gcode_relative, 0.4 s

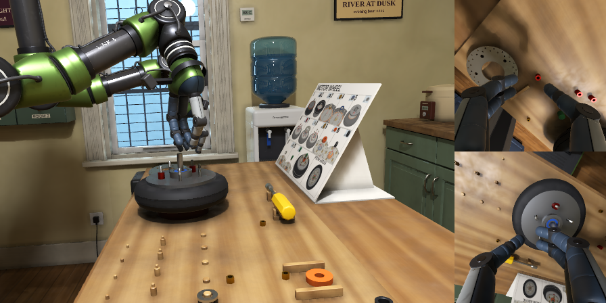R 467 -61 176, -2 4 -100, -50 87 5, 16, tips 0 -17 145, 12 17 147, -12 16 146. L 463 280 104, -2 3 -100, 72 -70 -4, 41, tips 0 30 146, 12 -27 147, -12 -29 147. Base. Camera 486 -800 284, 7 98 -18, 100 -8 -4

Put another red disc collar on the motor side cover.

T1 G91 G1 X-5.6 Y-88.2 Z11.1 A-0.7 B-0.2 C-5.2 S15.7
T2 G91 G1 X3.4 Y-14.1 Z-24.5 A0.4 B0.8 C-11.1 S19.5
T2 M100 (thumb) 0.0 -4.7 -1.1
T2 M100 (index) 0.0 2.6 -1.1
T2 M100 (middle) 0.0 3.3 -1.1
